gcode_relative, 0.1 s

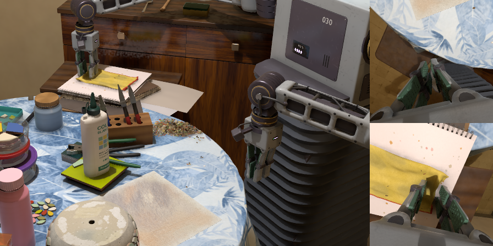R 512 -676 817, -1 0 -100, 59 -81 -1, 32. L 442 173 851, 0 1 -100, 10 -100 -1, 10. Camera 1283 1019 1659, -50 -71 -50, -82 56 3

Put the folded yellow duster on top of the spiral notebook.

T1 G91 G1 X0.0 Y-0.1 Z7.1
T2 G91 G1 X0.0 Y0.0 Z0.0 A0.0 B0.0 C0.0 S9.8
